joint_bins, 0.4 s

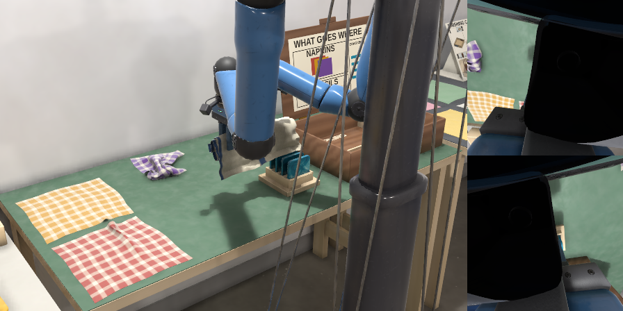R joints -27 4 106 0 -110 -63, 411 -45 1003, 0 0 -100, 100 1 0, 21. L joints -24 2 109 0 -110 -66, 411 68 1003, 1 0 -100, -100 0 -1, 23. Torso joints 845. Base. Camera -843 947 1678, 74 -53 -42, -59 -81 -1

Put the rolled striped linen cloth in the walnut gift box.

128 128 129 128 128 128 48 128 128 129 128 128 128 52 128 127 115 128
